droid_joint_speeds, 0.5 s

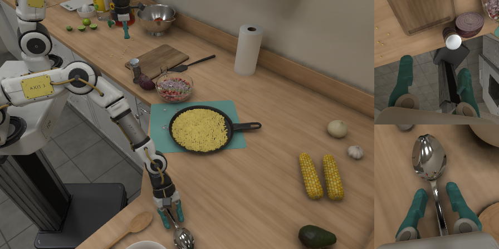R joints -18 75 -38 81 -7 16 77, 567 -363 24, 26 -58 -77, -88 -47 6, 31. L joints 26 13 -15 113 4 55 -31, 346 414 251, 0 0 -100, 21 -98 0, 72. Torso joints 805. Camera 601 -722 824, 1 69 -72, 100 -1 0

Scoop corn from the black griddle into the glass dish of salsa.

[-0.01, -0.01, -0.01, 0.02, 0.00, -0.01, 0.00, 1.00, 0.00, 0.00, 0.00, 0.00, 0.00, 0.00, 0.00, 0.00, 0.000]
